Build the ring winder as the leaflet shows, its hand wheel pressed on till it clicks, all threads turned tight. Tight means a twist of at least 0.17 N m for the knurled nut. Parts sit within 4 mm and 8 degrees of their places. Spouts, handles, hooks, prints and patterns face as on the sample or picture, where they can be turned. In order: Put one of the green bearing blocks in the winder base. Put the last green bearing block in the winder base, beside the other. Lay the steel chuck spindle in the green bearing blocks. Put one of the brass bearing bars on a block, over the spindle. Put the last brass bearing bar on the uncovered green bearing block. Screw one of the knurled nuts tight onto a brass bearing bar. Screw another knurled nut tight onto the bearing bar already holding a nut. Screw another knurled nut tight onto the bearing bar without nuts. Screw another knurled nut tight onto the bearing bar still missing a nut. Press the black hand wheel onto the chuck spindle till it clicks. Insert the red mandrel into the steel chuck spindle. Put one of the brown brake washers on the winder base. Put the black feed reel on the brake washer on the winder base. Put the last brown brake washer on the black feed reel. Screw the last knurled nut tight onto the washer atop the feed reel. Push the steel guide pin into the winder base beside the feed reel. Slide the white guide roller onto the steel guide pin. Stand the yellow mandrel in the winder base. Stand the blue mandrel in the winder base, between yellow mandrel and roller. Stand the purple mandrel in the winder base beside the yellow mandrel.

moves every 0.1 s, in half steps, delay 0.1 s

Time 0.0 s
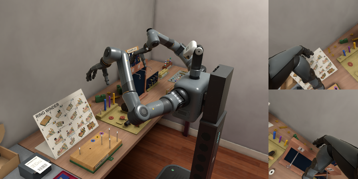C528 R514686694500600500415500553096t517487622i529606624m506607625r482607621e597670737 L457672596499600500585501447096t517513622i529394623m506393625r482393621e514685526

hold
R500494500 L500496500
R500482500e500484500 L500482500e500484500
R500468500e500468500 L500466500e500468500
R501456498e500458500 L503454500e500456500
R503450500e498454499 L503450500e500450500
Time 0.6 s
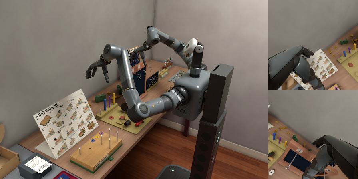C528 R514681694500600500415500553096t517487622i529606624m506607625r482607621e597666737 L457667596499600500585500447096t517513622i529394623m506393625r482393621e514681526

R500452500e500454500 L500452500e500452500
R500456500e500456500 L500458500e500458500
R500458500e500458500 L500458500e500458500
R500458500e500458500 L500458500e500458500
R500460500e500460500 L500460500e500460500
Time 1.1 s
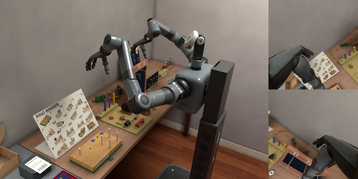C528 R514668694500600500415500553096t517487622i529606624m506607625r482607621e597654737 L457654596500600500585500447096t517513622i529394623m506393625r482393621e514668526

R500468500e502464501 L500468500e500468500
R500482500e503476502 L500482500e498480499
hold
hold
hold
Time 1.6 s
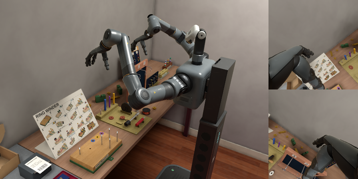C528 R515662694500600500415500553096t517487622i529606624m506607625r482607621e597646737 L457649596499600500585500447096t517513622i529394623m506393625r482393621e514661526

hold
hold
B505500500
B517500500
B532500500
B545500500
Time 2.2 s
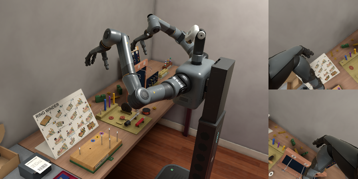C528 R513662695500600501415499553096t517487622i529606624m506607625r482607621e595646739 L456648597499600500585501447096t517513622i529394623m506393625r482393621e511661528

B550500500
B547500500
B538500500
B524500500
hold
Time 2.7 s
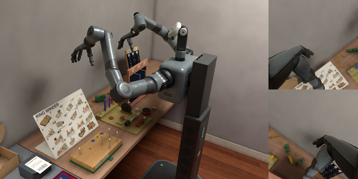C528 R490663710501600500415501553096t517487622i529606623m506607625r482607621e574646752 L432650612500600500585500447096t517513622i529394623m506393625r482393621e491661541

hold
hold
hold
hold
hold
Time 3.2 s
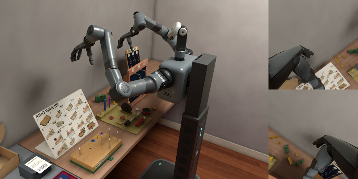C528 R490662709500600500415500553096t517487622i529606623m506607625r482607621e572646753 L433648611499600500585501447096t517513622i529394623m506393625r482393621e489661542

hold
hold
hold
hold
hold
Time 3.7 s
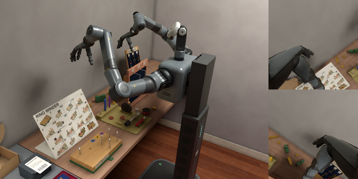C528 R490662710500600500415500553096t517487622i529606623m506607625r482607621e572646753 L432648611499600500585501447096t517513622i529394623m506393625r482393621e489661542

Lm500510501r500504501
Lm500534493r502523499
Li500501500m500555472r505557482
Lm500549457r504560457
Lm500527462r503539451
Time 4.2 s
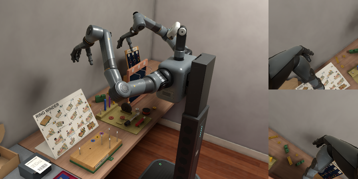C528 R490662710500600500415500553096t517487622i529606623m506607625r482607621e572646753 L432649612499600500585500447085t517513622i529394624m506429616r485421619e489661542

hold
Lm500503493
Lm500501495r500500494
L502502501t500496501i500504501
L504508511501502498500t500497501i499507502r500500497
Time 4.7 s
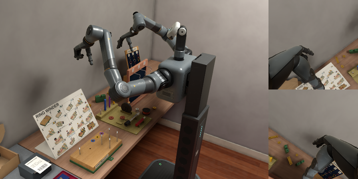C528 R490662710500600500415500553096t517487622i529606623m506607625r482607621e572646753 L432649612499600500585500447071t517513622i529395624m506456578r487460570e489661542

L509518525502504497500t500501500i500503501
L515534542504504495500t500497501i500501501
L520548559506506492500t500498501i500499500
L523558571507508490500
L526560578507510490500
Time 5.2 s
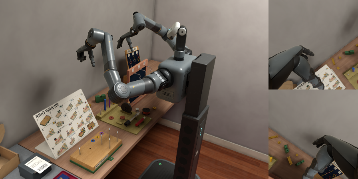C528 R490662710500600500415500553096t517487622i529606623m506607625r482607621e572646753 L435656620504600503583499444066t517509623i529398625m506456575r487460567e488664543

L527562579507510490500
L527564579509510489500
L527564579509510489500
L527562579507510490500
L527562579509508492500
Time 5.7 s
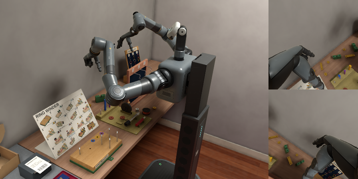C528 R490662710500600500415500553096t517487622i529606623m506607625r482607621e572646753 L443673643514599508577494436063t517509623i528403626m506456575r487460567e482672549

L527564579510508490500
L527564579509510489500
L527564579507510490500
L526564578509508492500
L527564579510508490500
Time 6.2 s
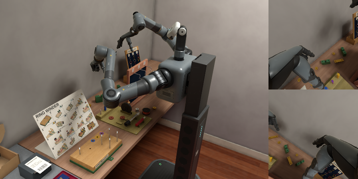C528 R490662710500600500415500553096t517487622i529606623m506607625r482607621e572646753 L451691665524596513570492429063t517509623i528403626m506456575r487460567e477682561

L527562579507510490500
L527564579507510490500
L527564579510508490500
L527564579510508490500
L526564578507510490500
